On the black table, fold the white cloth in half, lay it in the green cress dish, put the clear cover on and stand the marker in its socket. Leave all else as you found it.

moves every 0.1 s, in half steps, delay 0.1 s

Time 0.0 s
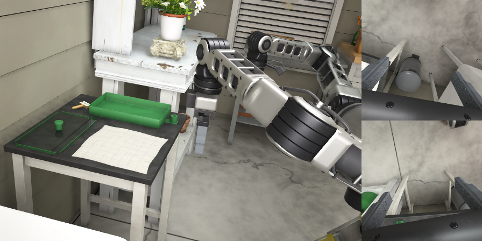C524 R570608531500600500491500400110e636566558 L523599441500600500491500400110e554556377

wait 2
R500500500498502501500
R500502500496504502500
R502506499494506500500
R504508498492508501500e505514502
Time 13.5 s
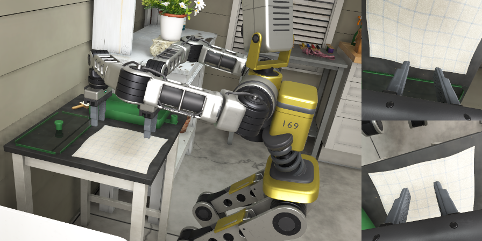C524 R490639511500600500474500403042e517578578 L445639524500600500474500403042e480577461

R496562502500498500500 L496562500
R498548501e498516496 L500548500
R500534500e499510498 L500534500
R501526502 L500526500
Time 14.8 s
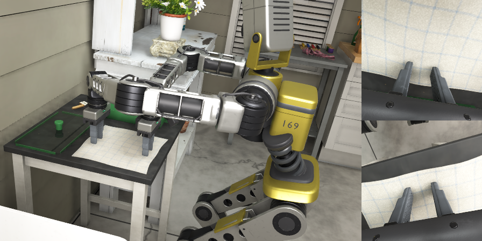C524 R490652512500600500474500403032e517585577 L444652524500600500474500403032e479584462

R500504500500500500490 L499504498500500500490
R500504500500500500490 L500504500500500500490
R500504500500500500490 L500504500500500500490
R500504500500500500493 L500504500500500500493
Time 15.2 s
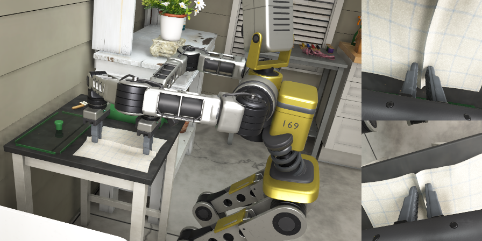C524 R490652512500600500475500403004e517585577 L444652523500600500474500403006e479584461

R500504500500500500493 L500504500500500500493
hold
R500504500500500500495 L500504500499500498495
hold
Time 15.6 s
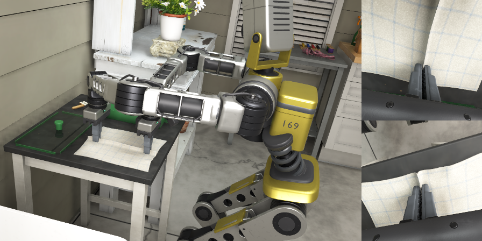C524 R490652512500600500474500403002e517585577 L444652523500600500474500403002e479584462

hold
R500500500 L500500500
R500494500 L500494500
R500480500 L500480500
R500466500 L500466500
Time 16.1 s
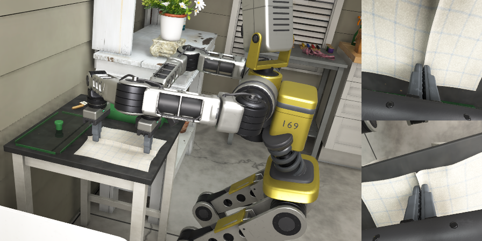C524 R490650512500600500474500403002e517584578 L444650523500600500474500403002e479583462

R501452502 L500452500
R500442500 L500440500
R500430500 L500430500
R499424498499498498500e506456498 L501424497500498500500
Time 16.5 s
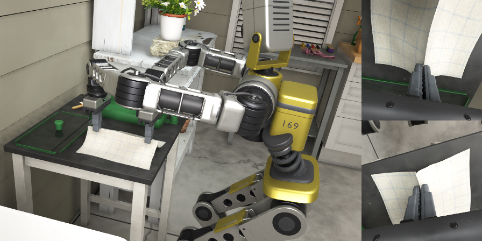C524 R490638512499600500475500403002e517578578 L444638523500600500474500403002e480577461

R501428497499494498500e506456493 L502428488500494500500
R501436493502490499500e505468491 L503436477500490500500e508464477
R504450488500482500500 L503450462500482500500e509468464
R505460485500476500500 L504460448500476500500
